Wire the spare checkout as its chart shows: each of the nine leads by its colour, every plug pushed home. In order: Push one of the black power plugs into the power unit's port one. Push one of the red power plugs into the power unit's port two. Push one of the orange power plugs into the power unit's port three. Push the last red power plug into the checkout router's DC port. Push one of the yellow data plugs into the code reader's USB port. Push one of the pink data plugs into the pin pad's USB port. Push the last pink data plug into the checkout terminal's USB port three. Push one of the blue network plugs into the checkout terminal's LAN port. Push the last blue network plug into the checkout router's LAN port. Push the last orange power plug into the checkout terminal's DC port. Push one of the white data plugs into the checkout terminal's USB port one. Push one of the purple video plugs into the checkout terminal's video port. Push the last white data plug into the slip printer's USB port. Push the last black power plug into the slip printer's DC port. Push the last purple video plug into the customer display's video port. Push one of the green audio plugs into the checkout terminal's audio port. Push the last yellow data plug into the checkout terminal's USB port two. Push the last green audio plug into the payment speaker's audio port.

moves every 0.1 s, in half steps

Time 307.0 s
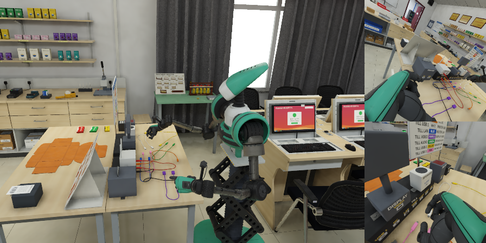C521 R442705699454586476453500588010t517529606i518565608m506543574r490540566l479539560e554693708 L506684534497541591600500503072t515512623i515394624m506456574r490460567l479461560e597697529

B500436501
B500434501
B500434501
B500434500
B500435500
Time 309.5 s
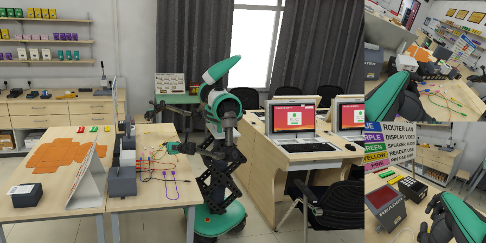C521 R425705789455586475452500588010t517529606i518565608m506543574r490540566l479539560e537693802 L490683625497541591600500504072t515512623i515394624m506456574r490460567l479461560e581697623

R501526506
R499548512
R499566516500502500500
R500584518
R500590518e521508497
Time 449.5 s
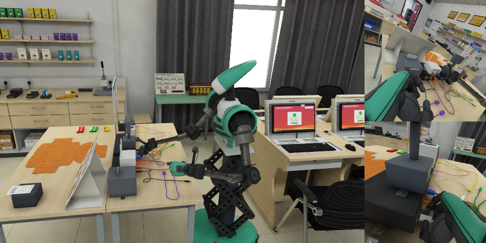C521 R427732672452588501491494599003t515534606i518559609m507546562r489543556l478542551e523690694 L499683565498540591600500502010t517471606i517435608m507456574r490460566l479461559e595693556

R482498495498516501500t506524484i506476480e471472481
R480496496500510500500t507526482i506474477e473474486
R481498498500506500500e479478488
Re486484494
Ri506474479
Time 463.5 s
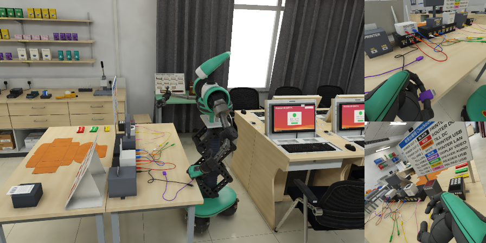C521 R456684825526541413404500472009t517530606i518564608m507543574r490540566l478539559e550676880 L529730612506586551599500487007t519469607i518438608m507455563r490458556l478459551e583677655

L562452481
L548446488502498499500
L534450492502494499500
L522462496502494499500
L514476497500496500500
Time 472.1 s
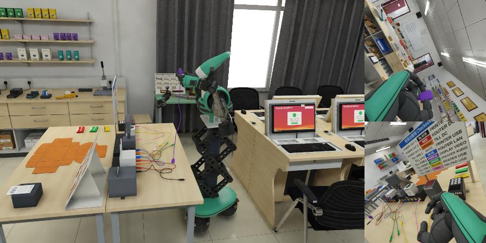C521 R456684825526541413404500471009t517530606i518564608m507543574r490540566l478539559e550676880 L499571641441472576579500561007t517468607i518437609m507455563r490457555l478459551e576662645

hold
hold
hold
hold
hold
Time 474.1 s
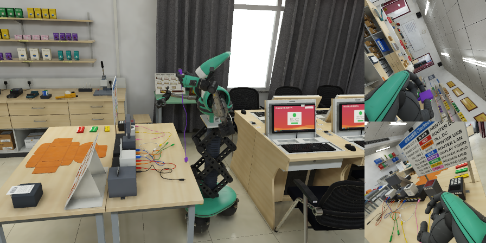C521 R456684825526541413404500471009t517530606i518564608m507543574r490540566l478539559e550676880 L499571641441472576579500561007t519469607i518438609m507455563r490457555l478459551e576662645

hold
hold
hold
hold
hold
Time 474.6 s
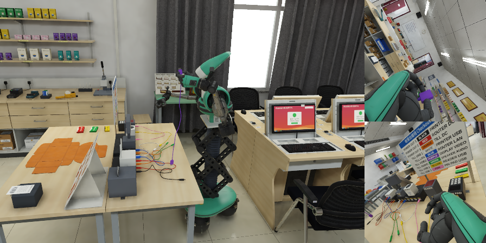C521 R456684825526541413404500471009t517530606i518564608m507543574r490540566l478539559e550676880 L499571641441472576579500561007t519469607i518438609m507455563r490457555l478459551e576662645

hold
hold
hold
hold
hold
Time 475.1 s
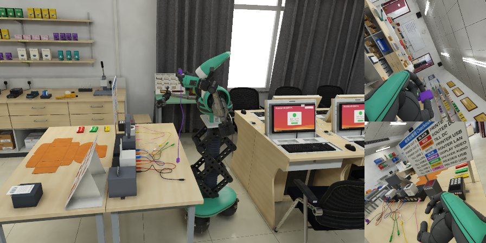C521 R456684825526541413404500471009t517530606i518564608m507543574r490540566l478539559e550676880 L499571641441472576579500561007t519469607i518438609m507455563r490457555l478459551e576662645

hold
hold
hold
Lt501474483
hold
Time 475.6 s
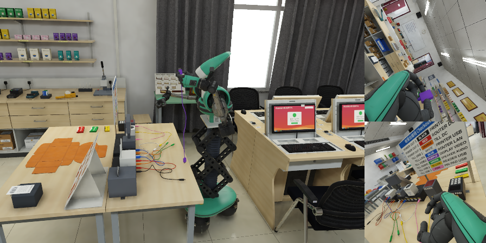C521 R456684825526541413404500471009t517530606i518564608m507543574r490540566l478539559e550676880 L499571641441472576579500561007t519469607i518438609m507455563r490457555l478459551e576662645

hold
hold
hold
hold
hold
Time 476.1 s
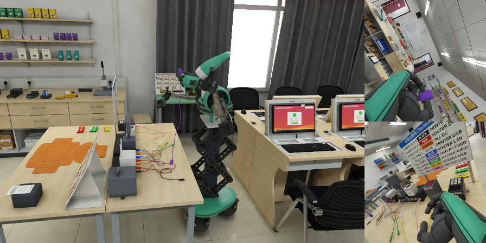C521 R456684825526541413404500471009t517530606i518564608m507543574r490540566l478539559e550676880 L499571641441472576579500561007t519469607i518438609m507455563r490457555l478459551e576662645

hold
hold
hold
hold
hold
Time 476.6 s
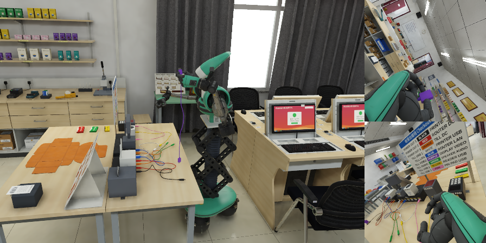C521 R456684825526541413404500471009t517530606i518564608m507543574r490540566l478539559e550676880 L499571641441472576579500561007t519469607i518438609m507455563r490457555l478459551e576662645

hold
hold
hold
hold
hold
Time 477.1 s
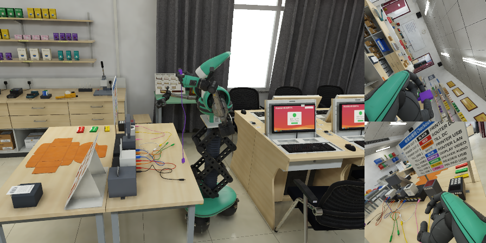C521 R456684825526541413404500471009t517530606i518564608m507543574r490540566l478539559e550676880 L499571641441472576579500561007t519469607i518438609m507455563r490457555l478459551e576662645

hold
hold
hold
hold
hold
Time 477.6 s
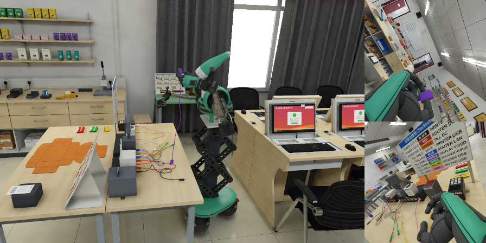C521 R456684825526541413404500471009t517530606i518564608m507543574r490540566l478539559e550676880 L499571641441472576579500561007t519469607i518438609m507455563r490457555l478459551e576662645

hold
hold
Lt500474483
hold
hold
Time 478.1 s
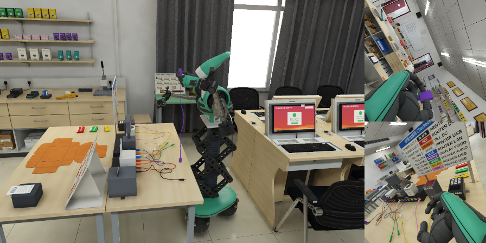C521 R456684825526541413404500471009t517530606i518564608m507543574r490540566l478539559e550676880 L499571641441472576579500561007t517468607i518437609m507455563r490457555l478459551e576662645

hold
hold
hold
hold
hold
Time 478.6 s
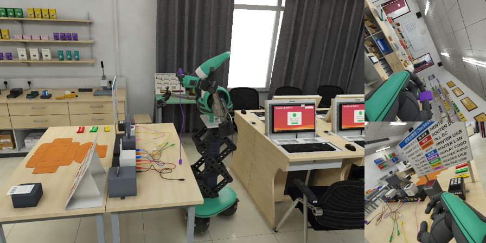C521 R456684825526541413404500471009t517530606i518564608m507543574r490540566l478539559e550676880 L499571641441472576579500561007t516468607i518437609m507455563r490457555l478459551e576662645

hold
hold
hold
hold
hold
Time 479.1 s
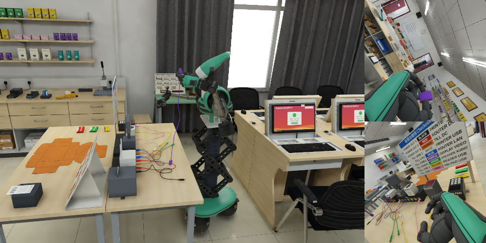C521 R456684825526541413404500471009t517530606i518564608m507543574r490540566l478539559e550676880 L499571641441472576579500561007t516468607i518437609m507455563r490457555l478459551e576662645

hold
hold
hold
hold
hold
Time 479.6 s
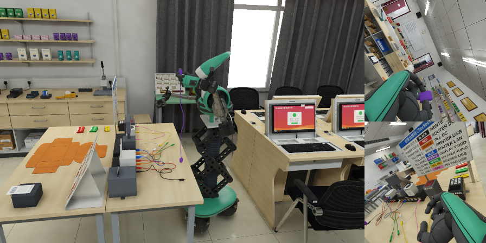C521 R456684825526541413404500471009t517530606i518564608m507543574r490540566l478539559e550676880 L499571641441472576579500561007t516468607i518437609m507455563r490457555l478459551e576662645

hold
hold
hold
hold
hold
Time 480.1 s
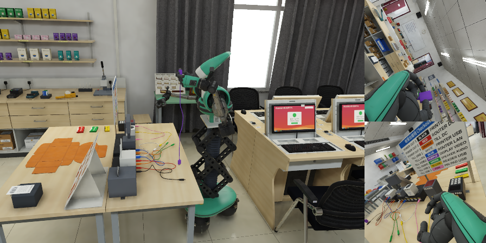C521 R456684825526541413404500471009t517530606i518564608m507543574r490540566l478539559e550676880 L499571641441472576579500561007t516468607i518437609m507455563r490457555l478459551e576662645

hold
hold
Lt504474484i507529476
hold
hold
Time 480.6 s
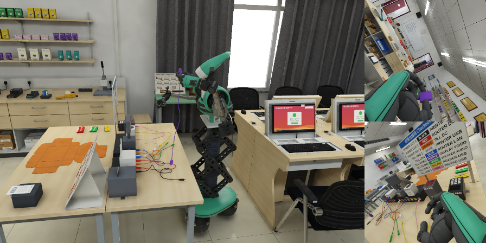C521 R456684825526541413404500471009t517530606i518564608m507543574r490540566l478539559e550676880 L499571641441472576579500561007t516468607i518437609m507455563r490457555l478459551e576662645

hold
hold
hold
hold
hold
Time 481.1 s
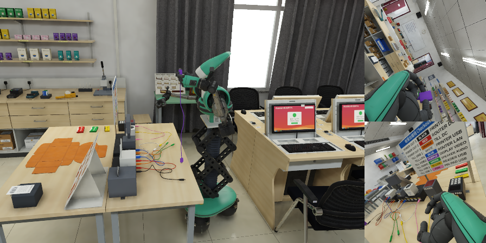C521 R456684825526541413404500471009t517530606i518564608m507543574r490540566l478539559e550676880 L499571641441472576579500561007t516468607i518437609m507455563r490457555l478459551e576662645

hold
hold
hold
hold
hold
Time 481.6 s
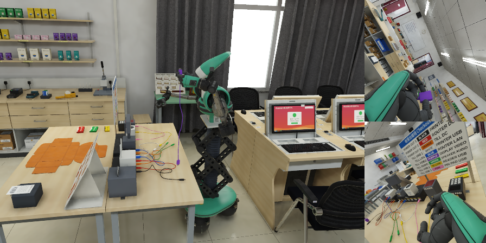C521 R456684825526541413404500471009t517530606i518564608m507543574r490540566l478539559e550676880 L499571641441472576579500561007t516468607i518437609m507455563r490457555l478459551e576662645

hold
Lt505474484
hold
hold
hold
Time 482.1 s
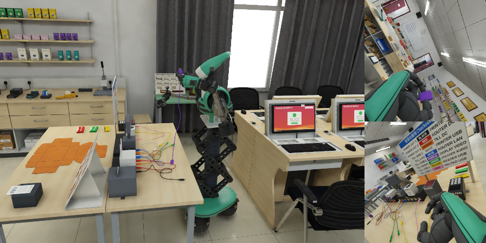C521 R456684825526541413404500471009t517530606i518564608m507543574r490540566l478539559e550676880 L499571641441472576579500561007t517469607i518437609m507455563r490457555l478459551e576662645

hold
hold
hold
hold
hold
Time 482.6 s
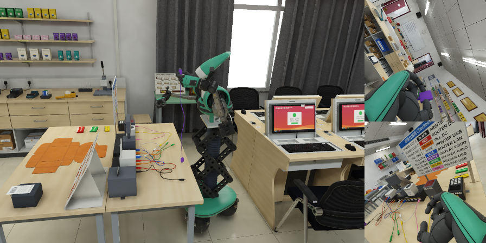C521 R456684825526541413404500471009t517530606i518564608m507543574r490540566l478539559e550676880 L499571641441472576579500561007t517469607i518437609m507455563r490457555l478459551e576662645

hold
hold
hold
hold
hold
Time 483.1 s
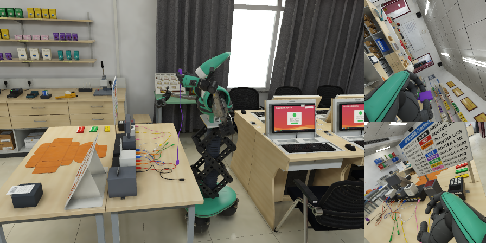C521 R456684825526541413404500471009t517530606i518564608m507543574r490540566l478539559e550676880 L499571641441472576579500561007t517469607i518437609m507455563r490457555l478459551e576662645

hold
hold
hold
hold
hold
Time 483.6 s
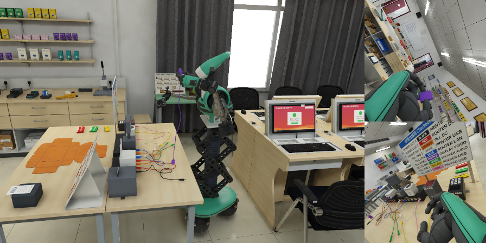C521 R456684825526541413404500471009t517530606i518564608m507543574r490540566l478539559e550676880 L499571641441472576579500561007t517469607i518437609m507455563r490457555l478459551e576662645

hold
hold
hold
hold
hold
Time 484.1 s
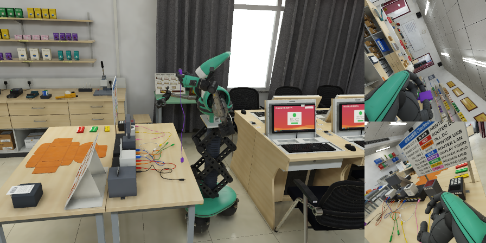C521 R456684825526541413404500471009t517530606i518564608m507543574r490540566l478539559e550676880 L499571641441472576579500561007t517469607i518437609m507455563r490457555l478459551e576662645

hold
hold
hold
hold
hold
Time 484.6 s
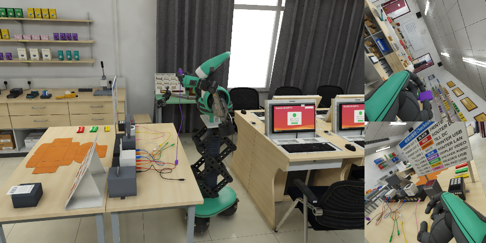C521 R456684825526541413404500471009t517530606i518564608m507543574r490540566l478539559e550676880 L499571641441472576579500561007t517469607i518437609m507455563r490457555l478459551e576662645

hold
hold
hold
hold
hold
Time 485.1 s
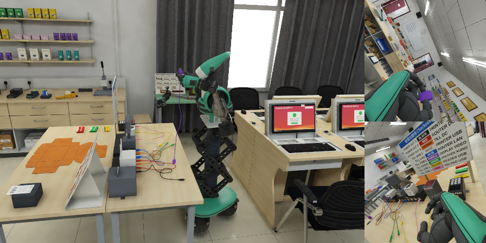C521 R456684825526541413404500471009t517530606i518564608m507543574r490540566l478539559e550676880 L499571641441472576579500561007t517469607i518437609m507455563r490457555l478459551e576662645

hold
hold
hold
hold
hold
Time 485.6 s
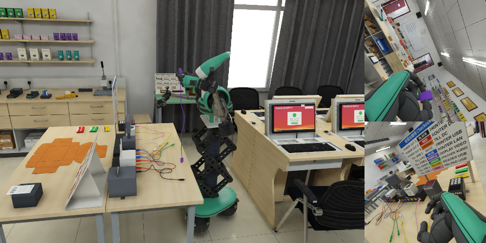C521 R456684825526541413404500471009t517530606i518564608m507543574r490540566l478539559e550676880 L499571641441472576579500561007t517469607i518437609m507455563r490457555l478459551e576662645

Lt505474484
hold
hold
hold
hold
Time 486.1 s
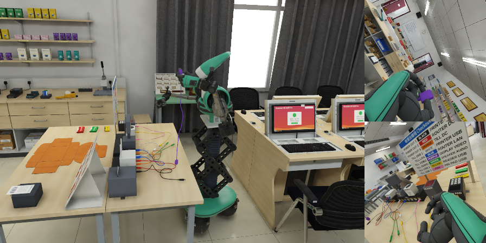C521 R456684825526541413404500471009t517530606i518564608m507543574r490540566l478539559e550676880 L499571641441472576579500561007t519469607i518438608m507455563r490457555l478459551e576662645

hold
hold
hold
hold
hold
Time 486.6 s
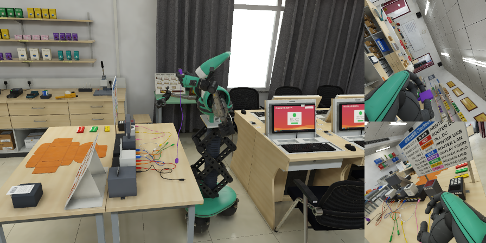C521 R456684825526541413404500471009t517530606i518564608m507543574r490540566l478539559e550676880 L499571641441472576579500561007t519469607i518438608m507455563r490457555l478459551e576662645

hold
hold
hold
hold
hold
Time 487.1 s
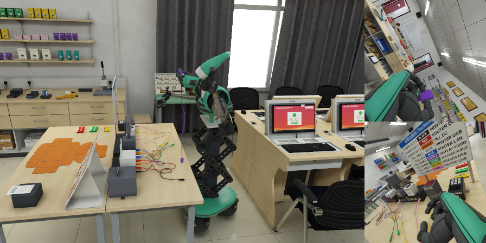C521 R456684825526541413404500471009t517530606i518564608m507543574r490540566l478539559e550676880 L499571641441472576579500561007t519469607i518438608m507455563r490457555l478459551e576662645

hold
hold
hold
hold
hold
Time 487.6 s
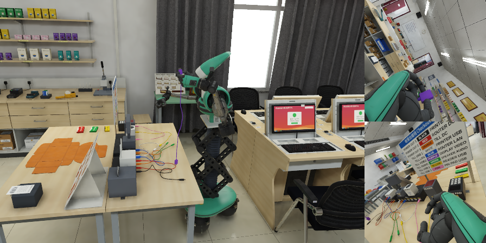C521 R456684825526541413404500471009t517530606i518564608m507543574r490540566l478539559e550676880 L499571641441472576579500561007t519469607i518438608m507455563r490457555l478459551e576662645

hold
hold
hold
hold
hold
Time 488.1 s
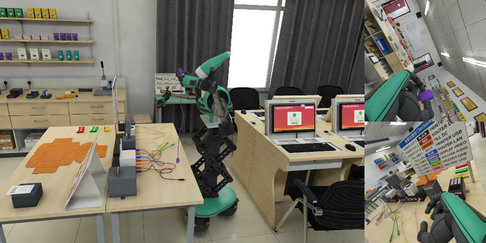C521 R456684825526541413404500471009t517530606i518564608m507543574r490540566l478539559e550676880 L499571641441472576579500561007t519469607i518438608m507455563r490457555l478459551e576662645

hold
hold
Lt501473483
hold
hold
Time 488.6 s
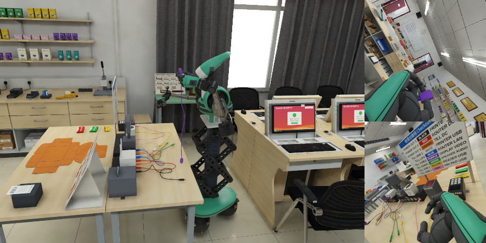C521 R456684825526541413404500471009t517530606i518564608m507543574r490540566l478539559e550676880 L499571641441472576579500561007t519469607i518438608m507455563r490457555l478459551e576662645

hold
hold
hold
hold
hold
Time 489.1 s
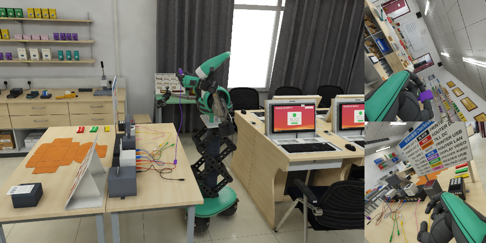C521 R456684825526541413404500471009t517530606i518564608m507543574r490540566l478539559e550676880 L499571641441472576579500561007t519469607i518438608m507455563r490457555l478459551e576662645

hold
hold
hold
hold
hold
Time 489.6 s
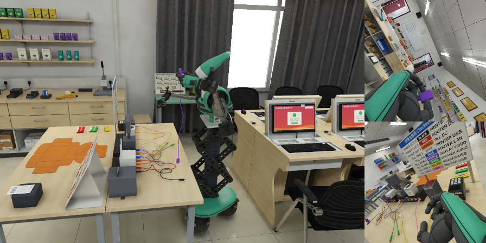C521 R456684825526541413404500471009t517530606i518564608m507543574r490540566l478539559e550676880 L499571641441472576579500561007t519469607i518438608m507455563r490457555l478459551e576662645

hold
hold
hold
hold
hold
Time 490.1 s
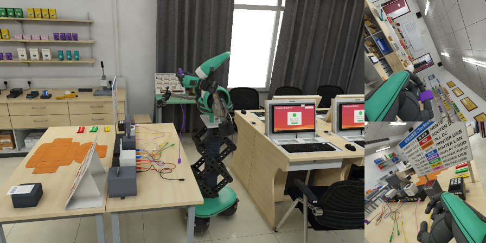C521 R456684825526541413404500471009t517530606i518564608m507543574r490540566l478539559e550676880 L499571641441472576579500561007t519469607i518438608m507455563r490457555l478459551e576662645

hold
hold
hold
hold
hold
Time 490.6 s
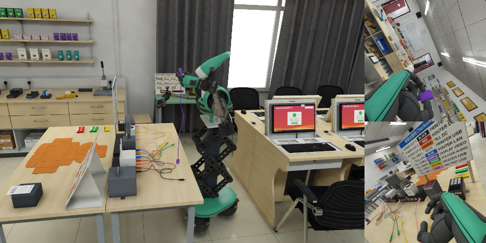C521 R456684825526541413404500471009t517530606i518564608m507543574r490540566l478539559e550676880 L499571641441472576579500561007t519469607i518438608m507455563r490457555l478459551e576662645

hold
L500508500499500498500
L502518499496500497500
L504532498493500495500
L504546498489500492500
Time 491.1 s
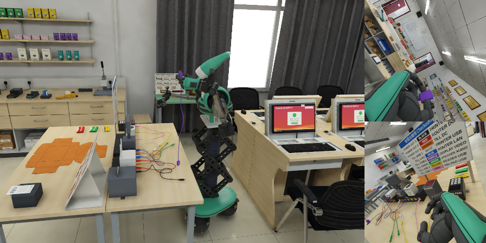C521 R456684825526541413404500471009t517530606i518564608m507543574r490540566l478539559e550676880 L499575641440475576579500562007t519469607i518438608m507455563r490457555l478459551e577664646

L497562504486500489500e512526516
L487572511485498487500e516528519
L471578523482496486500
L457582534481494485500
L443582543481494483500
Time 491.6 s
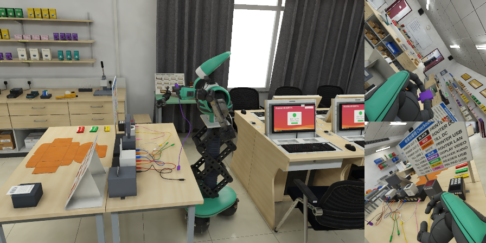C521 R457684825526541413404500471009t517530606i518564608m507543574r490540566l478539559e550676880 L492597646436495576577500564007t518469607i518438608m507455563r490457555l478459551e580671650

L437582548481492483500
L436582551483492484500
L438580550483492484500
L445570542484492485500e518492500
L453558536488494488500e515488495
